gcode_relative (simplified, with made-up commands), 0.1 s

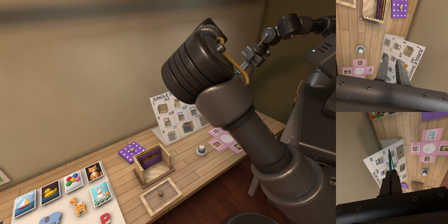R 407 -390 374, 50 11 -86, -83 34 -44, 1. L 546 44 385, 39 -16 -91, 84 -34 42, 18. Base. Camera 201 577 721, 50 -67 -55, -82 -57 -5

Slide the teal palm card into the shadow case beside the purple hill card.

T1 G91 G1 X2.2 Y23.4 Z1.0 A-0.3 B-0.8 C-0.3 S0.4
T2 G91 G1 X-9.9 Y-15.3 Z3.2 A-0.2 B-0.1 C0.1 S18.2
